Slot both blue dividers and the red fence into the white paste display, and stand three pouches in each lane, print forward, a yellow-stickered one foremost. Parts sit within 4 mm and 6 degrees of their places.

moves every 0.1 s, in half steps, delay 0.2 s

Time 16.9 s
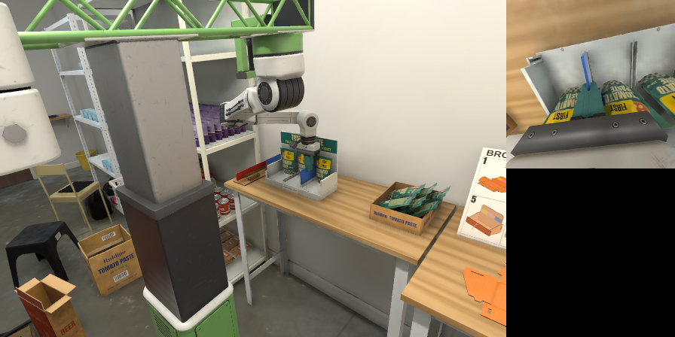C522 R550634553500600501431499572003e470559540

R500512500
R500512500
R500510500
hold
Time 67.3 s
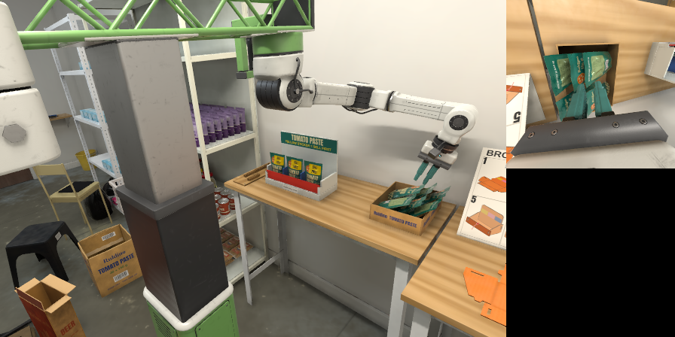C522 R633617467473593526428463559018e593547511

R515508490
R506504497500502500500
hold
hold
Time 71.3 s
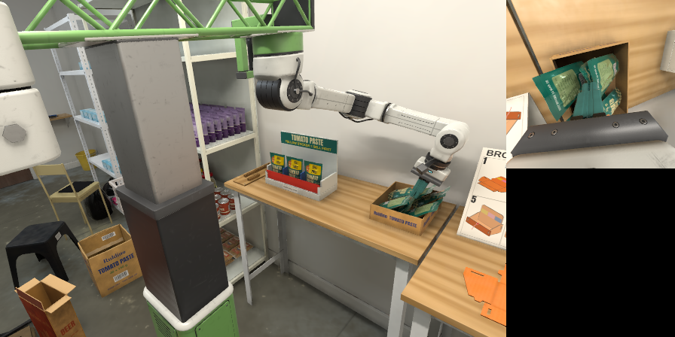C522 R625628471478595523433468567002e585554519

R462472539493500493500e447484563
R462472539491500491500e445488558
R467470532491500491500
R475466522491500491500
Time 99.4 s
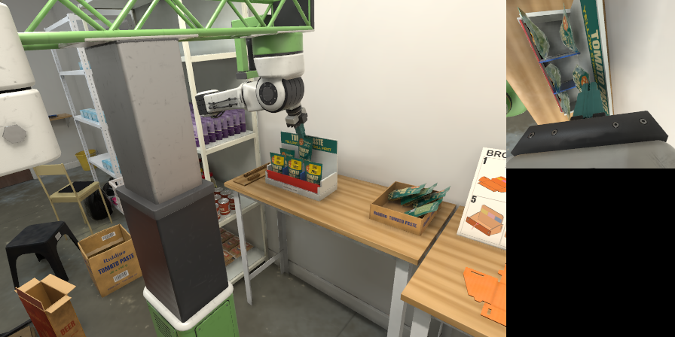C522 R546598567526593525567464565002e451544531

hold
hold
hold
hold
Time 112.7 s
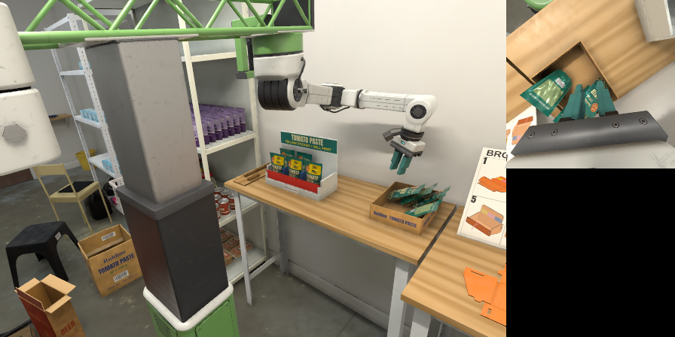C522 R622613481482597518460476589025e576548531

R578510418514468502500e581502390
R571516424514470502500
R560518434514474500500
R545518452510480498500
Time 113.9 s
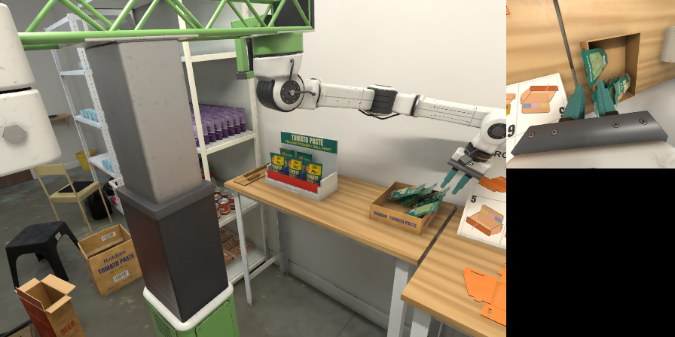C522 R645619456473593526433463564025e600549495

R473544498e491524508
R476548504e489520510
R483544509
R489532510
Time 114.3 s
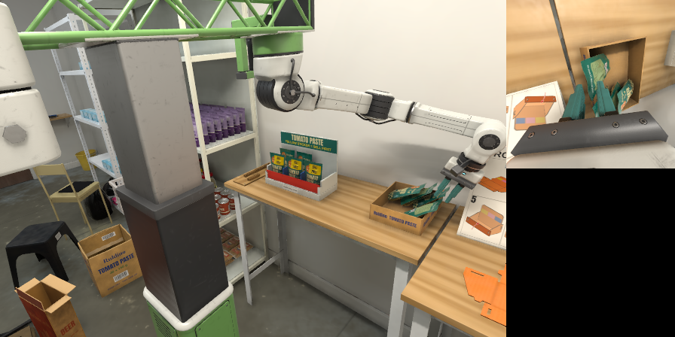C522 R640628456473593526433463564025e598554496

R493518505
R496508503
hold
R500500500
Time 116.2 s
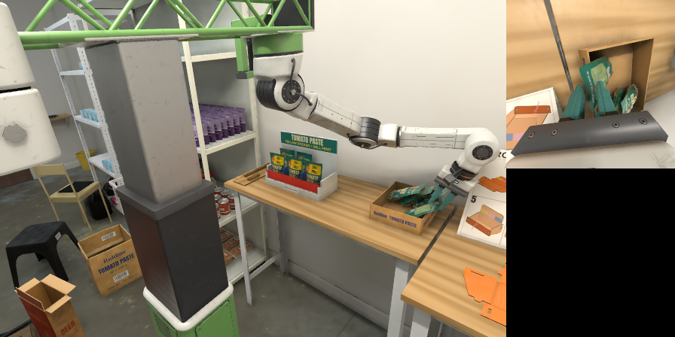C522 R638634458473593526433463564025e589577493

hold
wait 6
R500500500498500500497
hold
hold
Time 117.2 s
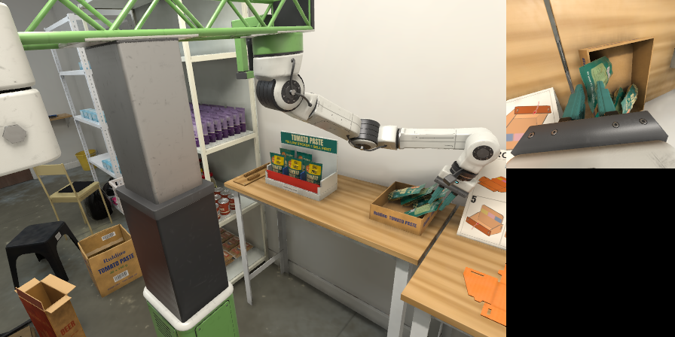C522 R638634458473593526433463564025e588577493

R498498500502500500497
hold
R500500500500500500497
hold
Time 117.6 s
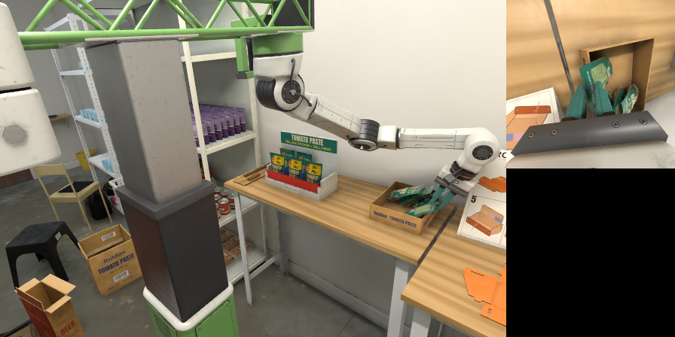C522 R638634458473593526433463564019e588577493

R500500500500500500497
hold
R500498500500500500497
hold
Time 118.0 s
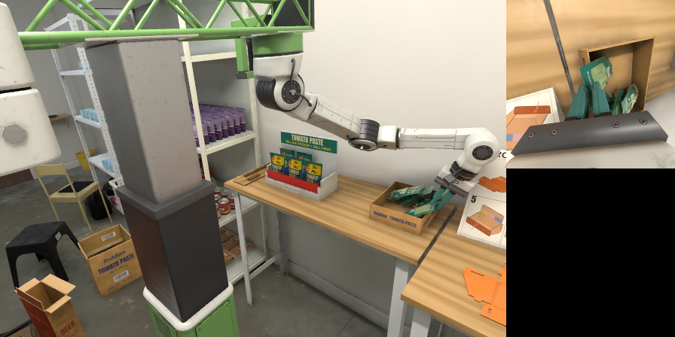C522 R638634458473593526433463564013e588577493

R500498498500500500497
hold
R500500500500500500497
hold
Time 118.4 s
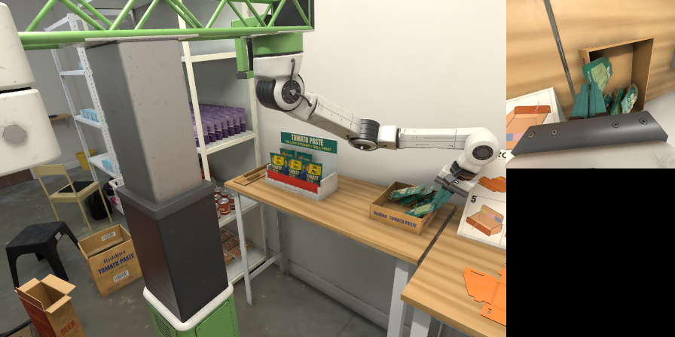C522 R638633458473593526433463564005e589577493

hold
R498498500
R495494505495500497500
R488490512491500491507e482500541
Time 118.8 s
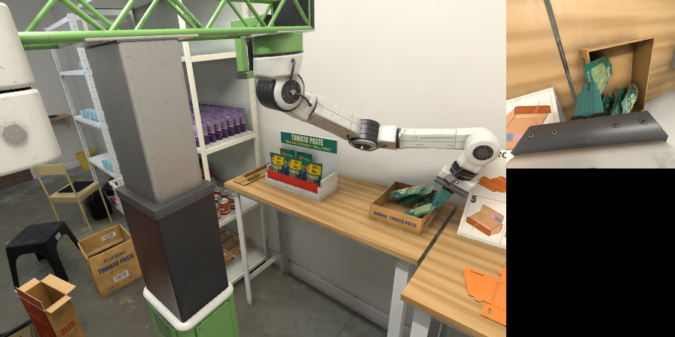C522 R638633458473593526433463564002e588577493

R481484519488500488500e473496561
R472476527483500484500e460496579
R463468536478500479500e443494596
R458456541478500479500e438480603
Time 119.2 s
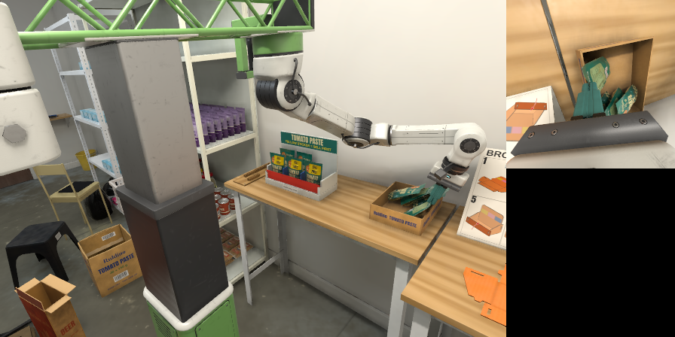C522 R635630462482597518430475567002e582577505

R458442539481500483500e445458600
R462432539484502486500e457434594
R462424541488508490500e461428581
R459428545495518493500e456440568
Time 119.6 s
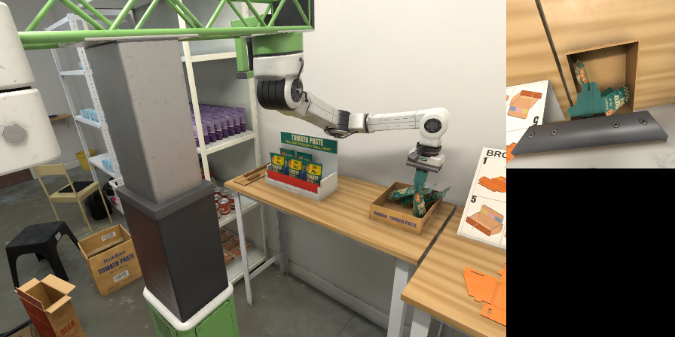C522 R626619470497600504429495570002e571569527

R454436554499528494500e452432565
R446450568502540498500e438434567
R436464581506552497500e415452564
R430476590508558497500e398464559
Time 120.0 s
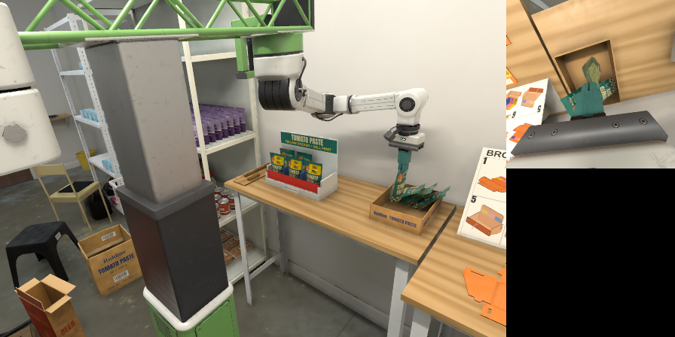C522 R615605482502600502444499583002e559554542

R424478593510560496500e383462555
R424480593510562498500e378460546
R424482595512562498500e372458535
R424482595512562500500e366456526
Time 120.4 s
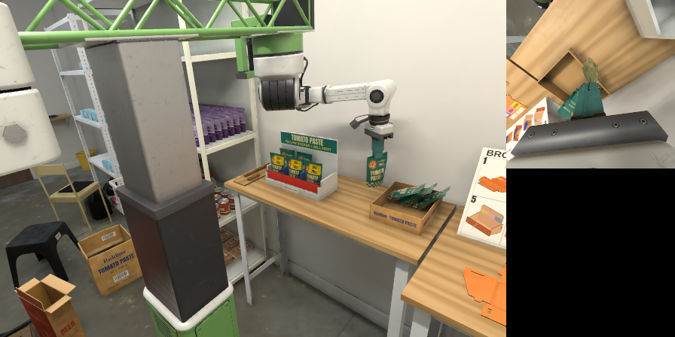C522 R599601502507600506486495599002e534546553

R426482593514562500500e366466512
R428484593516562499500e362484498
R430490592520560497500e360500484
R436494589522554496500e370510472
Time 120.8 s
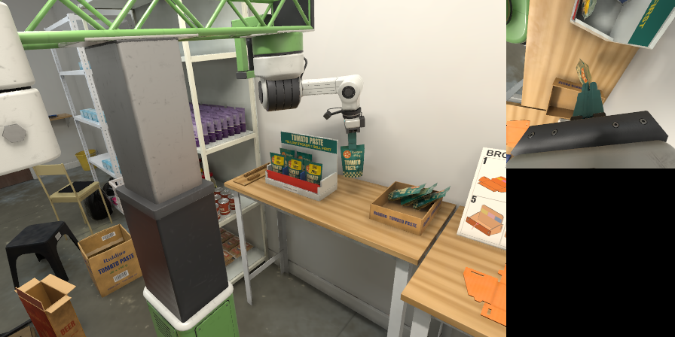C522 R583597522512599512531485594002e504540556

R442498582522548496500e381516465
R451500571519538495500e399510462
R459504559515528495500e415502465
R469502548512520496500e439494471
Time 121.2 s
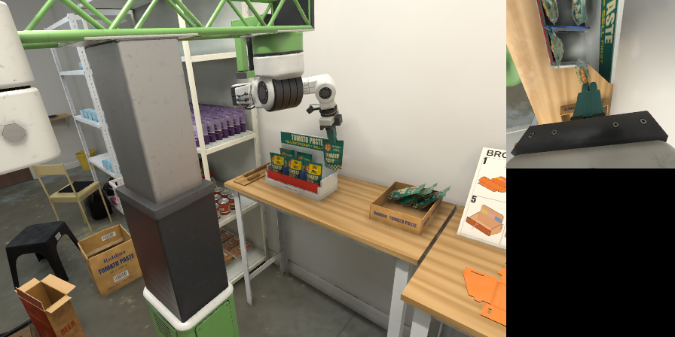C522 R570597540521595521560470574002e478542549

R477500536508512497500
R485500523504506499500
R492500513502502500500
R495500507502502500500
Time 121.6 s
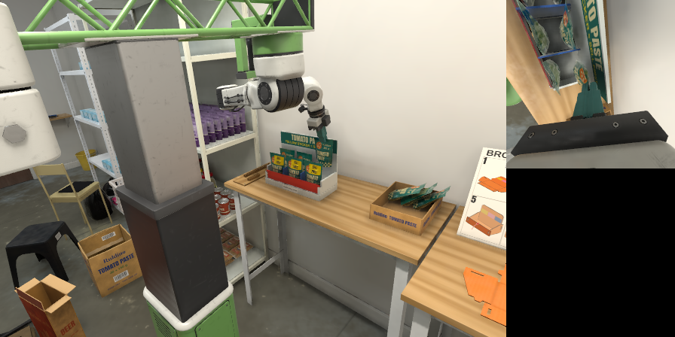C522 R565598548525594524567465565002e468542544

hold
R500498498500500500500
hold
hold
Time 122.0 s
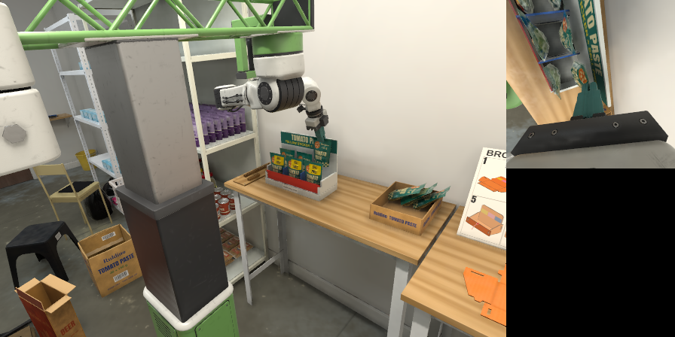C522 R564598549526593525568464564002e467542544

R500498500
hold
hold
hold
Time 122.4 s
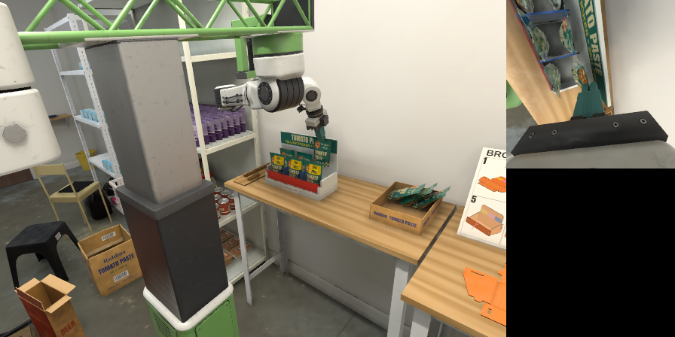C522 R564598549526593525568464565002e467542544

hold
hold
hold
hold
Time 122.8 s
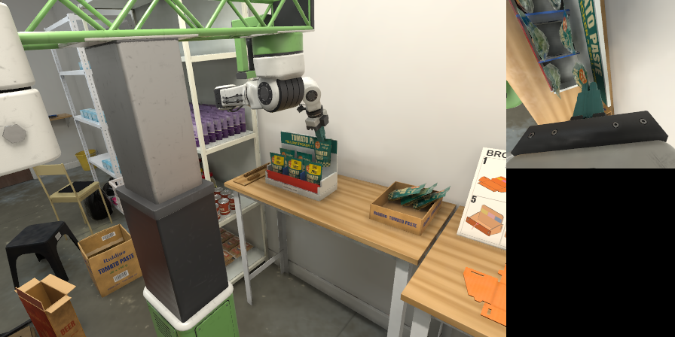C522 R564598549526593525568464565002e467542544

hold
hold
hold
hold
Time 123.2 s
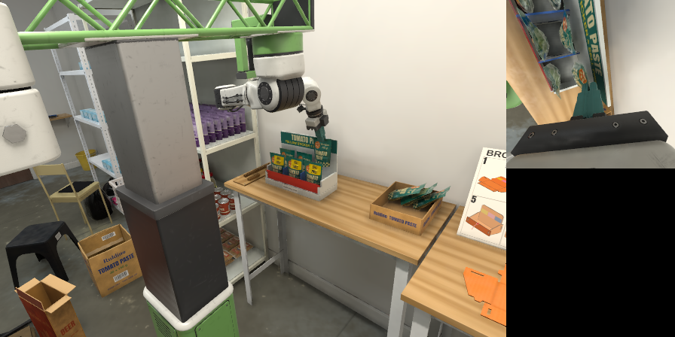C522 R564598549526593525568464565002e467542544

hold
hold
hold
hold
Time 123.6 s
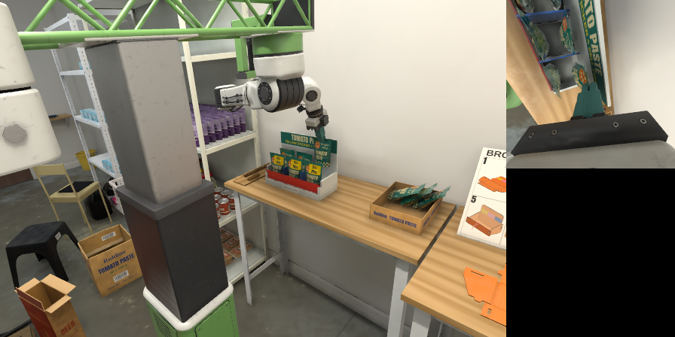C522 R564598549526593525568464565002e467542544

hold
hold
hold
hold
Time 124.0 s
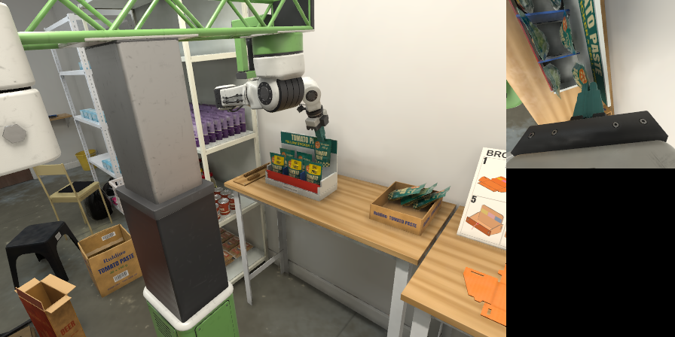C522 R564598549526593525568464565002e467542544

hold
hold
hold
hold
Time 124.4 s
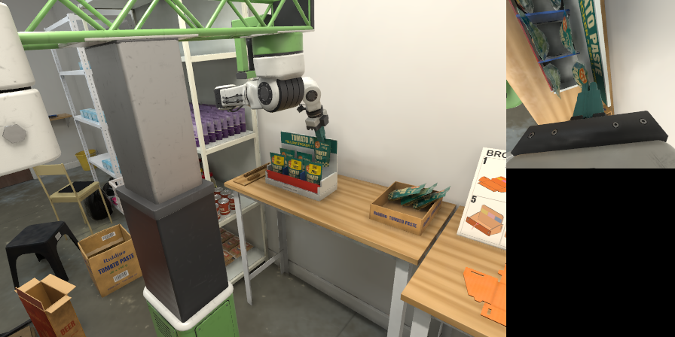C522 R564598549526593525568464565002e467542544

hold
hold
hold
hold
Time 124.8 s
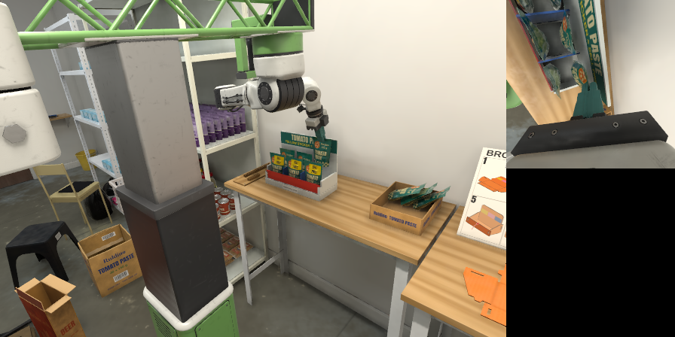C522 R564598549526593525568464565002e467542544

hold
hold
hold
hold
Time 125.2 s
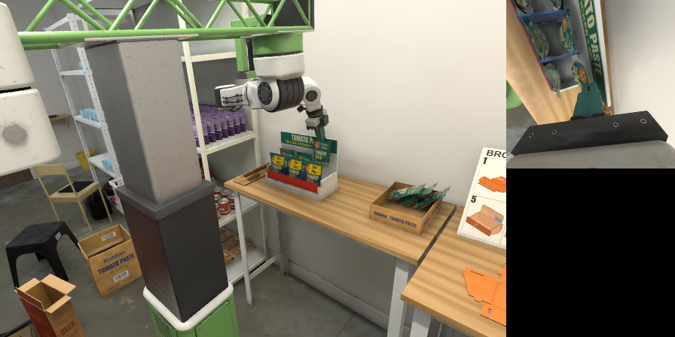C522 R564598549526593525568464565002e467542544

hold
hold
hold
hold
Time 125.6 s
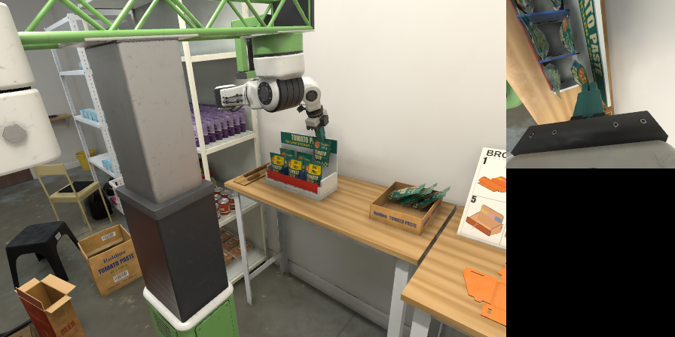C522 R564598549526593525568464565002e467542544

hold
hold
hold
hold
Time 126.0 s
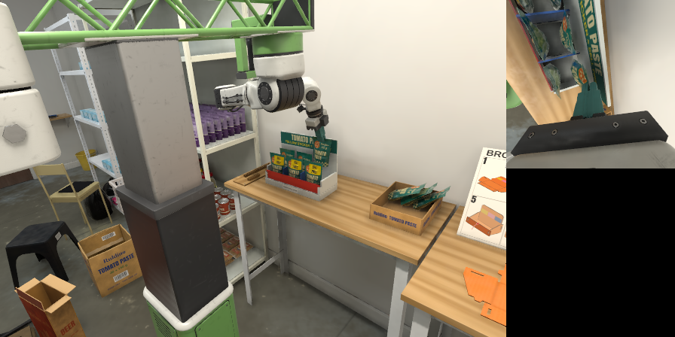C522 R564598549526593525568464565002e467542544

hold
hold
hold
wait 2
R502514500
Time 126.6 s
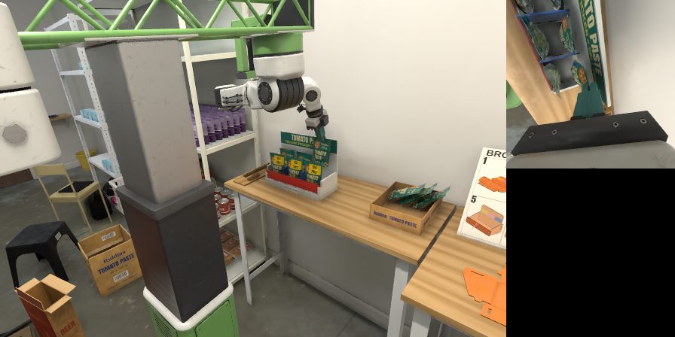C522 R564598549526593525568464565002e467542544

R504534501
R507560505
R507578505
R505580503
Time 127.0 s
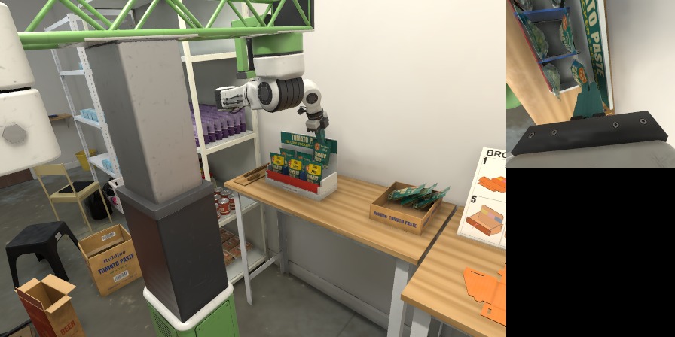C522 R565603550525594525568465565002e468546543

R502566502
R500542500
R500522500
R498508500
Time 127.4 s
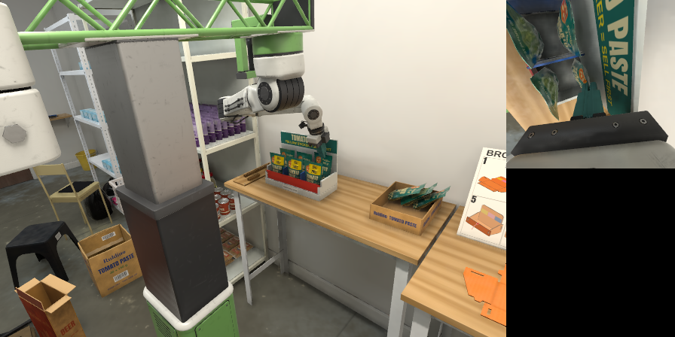C522 R566619550526593525568465565002e469555541

hold
hold
hold
hold
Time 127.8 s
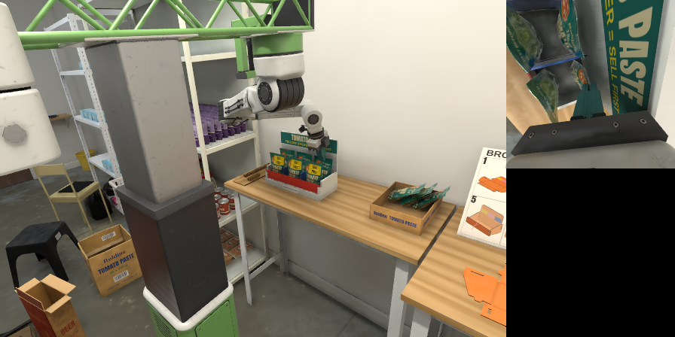C522 R566621550526593525568464565002e468556541

hold
hold
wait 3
R500500500500500500516
hold
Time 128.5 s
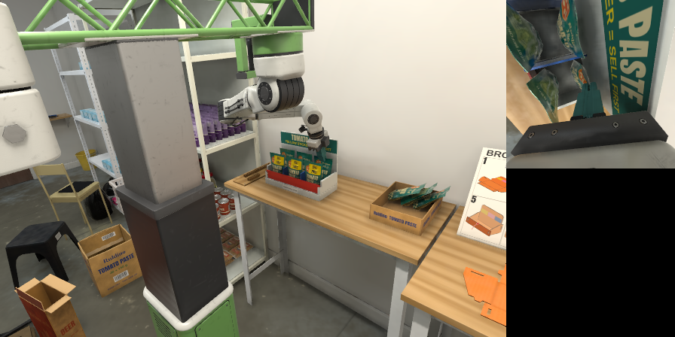C522 R566621550526593525568464565002e468556541

hold
hold
hold
hold
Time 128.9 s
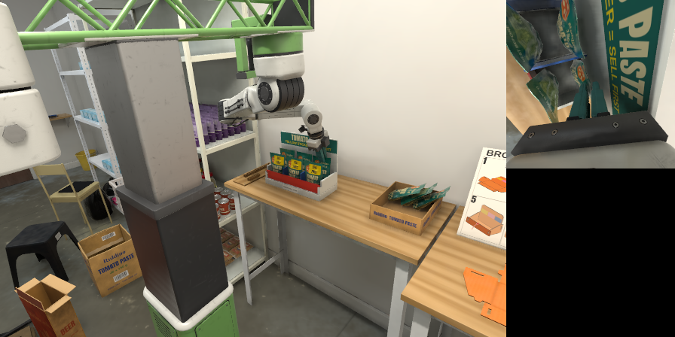C522 R566621550526593525568464565018e468556541

R500496500
R500486498
R501474492500502502500
R506464477499508504500
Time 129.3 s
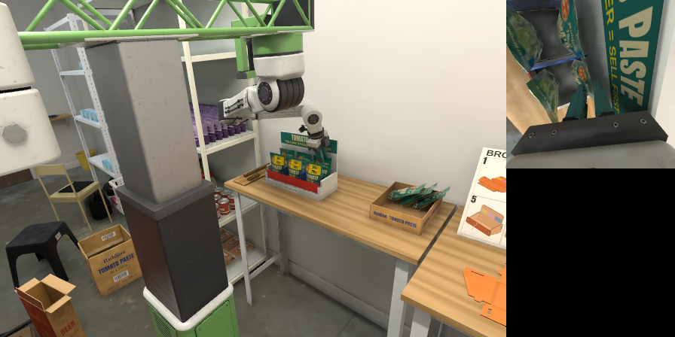C522 R566620550526593525568464565018e468555541

R518458459497516509500
R532462438496526515500
R548470421495534519500e595466549
R559482413496540523500e628470550
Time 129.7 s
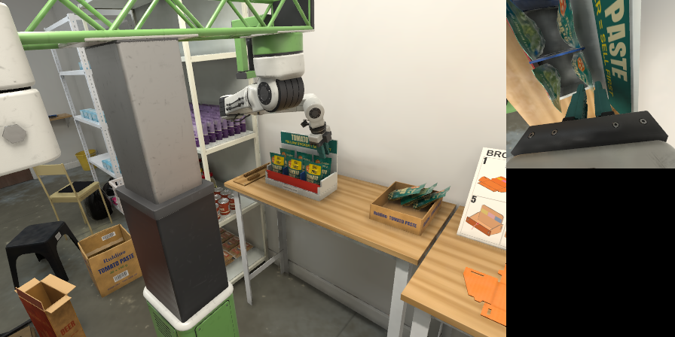C522 R568613544523595522574469559018e476549547

R569492414498542527500
R580500420499542529500
R587504427498542527500
R590508433498542527500
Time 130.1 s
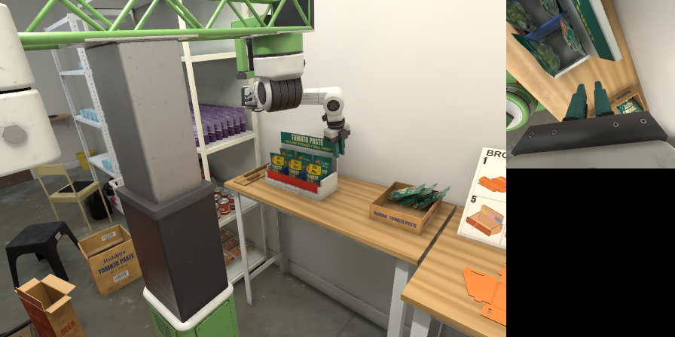C522 R582609526511598514593485534018e508544556

R593508434500542524500
R595508434500542524500e658490462
R593508434502542522500
R593508434502542522500
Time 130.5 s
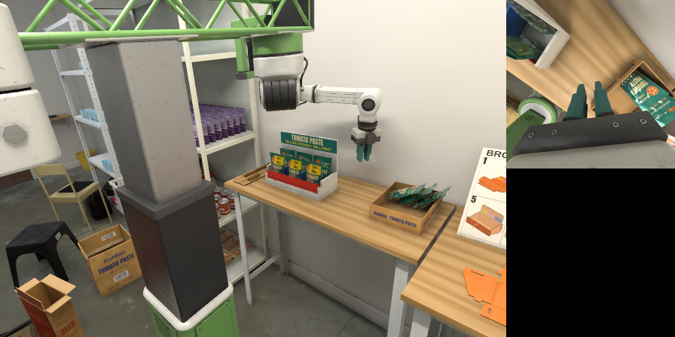C522 R602611511495599512600505503018e543543552

R593508434499542520500
R595508434501542520500
R595510434501542518500e616494404
R592512432501542518500e605496396
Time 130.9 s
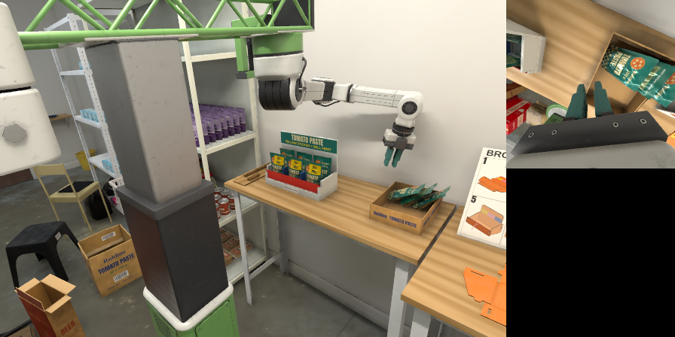C522 R622613497482597516594522472018e572543536

R589512437501540518500e592500390
R580516444501536516500e576502392
R566518455500530512500
R546514470499522508500
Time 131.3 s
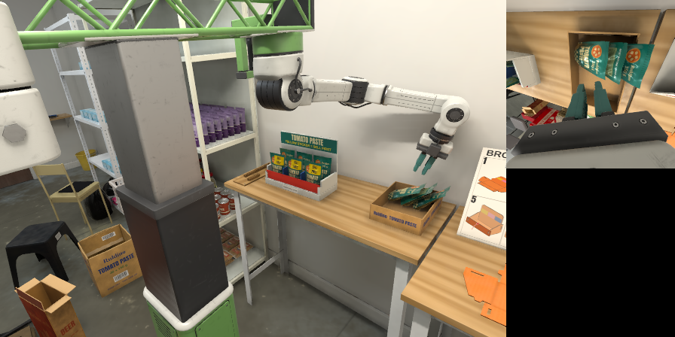C522 R642616483474594523576535446018e593543512

R526510484501512504500
R511504494500506500500
R502502500
hold
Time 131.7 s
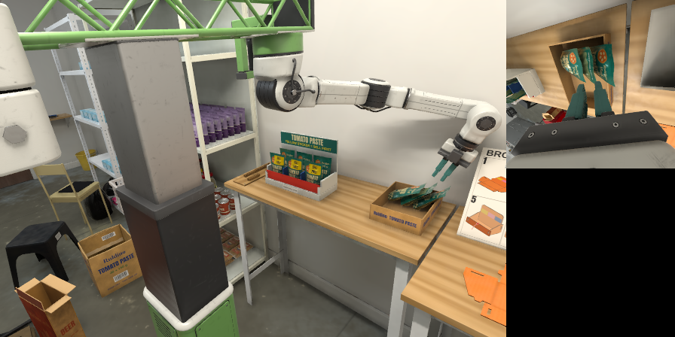C522 R651618477471592527566540436018e598544501

hold
R504508510
R507520517
R506536523
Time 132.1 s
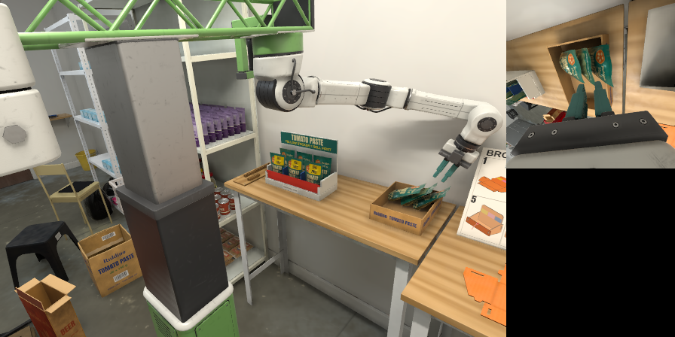C522 R651619477472592527566539435018e598545502

R504546528500502500500
R498548525
R491544518
R490534512
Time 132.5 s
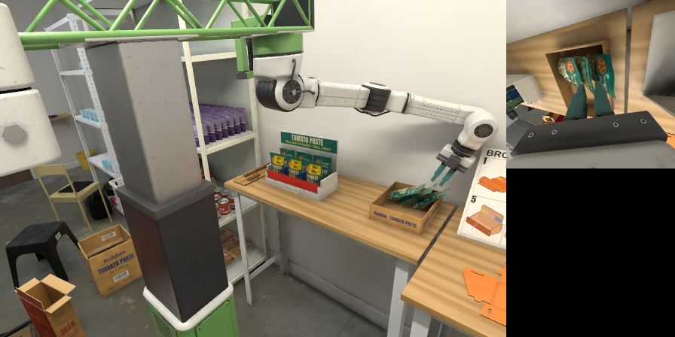C522 R652627483472592527565539435018e597550501

R493522507
R497510505
hold
R500500500
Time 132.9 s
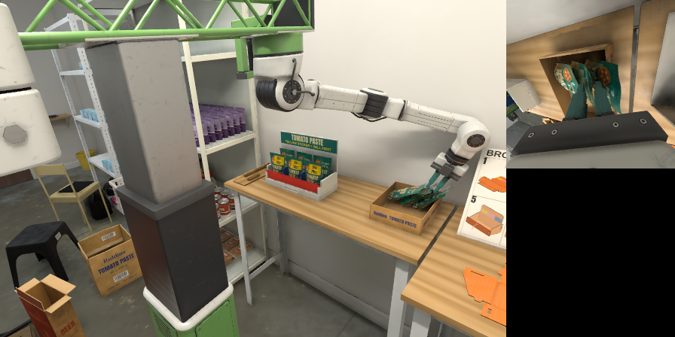C522 R650634485472592527565539435018e596553502

hold
R500500498500500500497
hold
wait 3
R500498500500500500497
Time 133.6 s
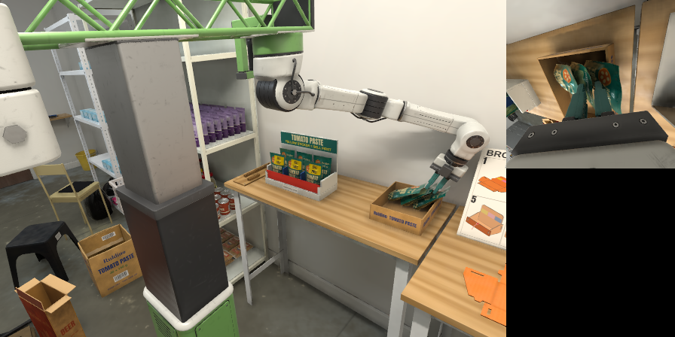C522 R650634485472592527565539435015e596553502

hold
R500498500500500500497
hold
R500500500500500500497
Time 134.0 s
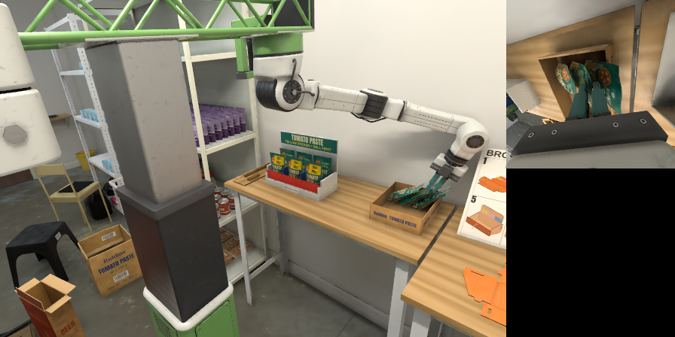C522 R650634485472592527565539435008e596553502

hold
hold
R498498500
R496496503500500498500
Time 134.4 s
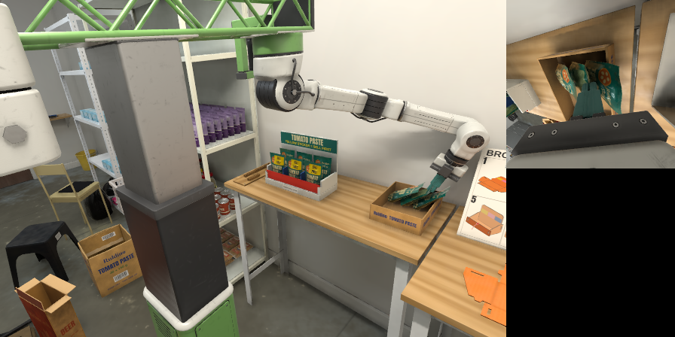C522 R650634485472592527565539435002e596553502

R493490507
R486482514497500496500e484486537
R477476522493500493500e477480556
R469470531491500491500
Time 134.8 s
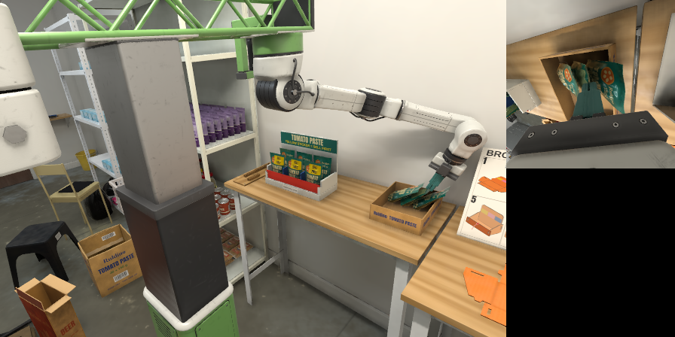C522 R649632487474593527566537434002e594551507

R462464539491500491500
R456462544491500491500
R454466544491500491500
R460464541488500490500
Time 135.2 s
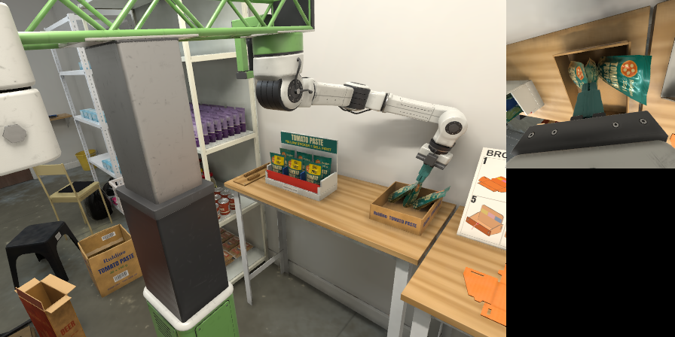C522 R641625495481596520568528432002e584547524

R467458534488500490500e441478560
R477446522486500488500e451470548
R489432508486498486500
R500416498486494486500
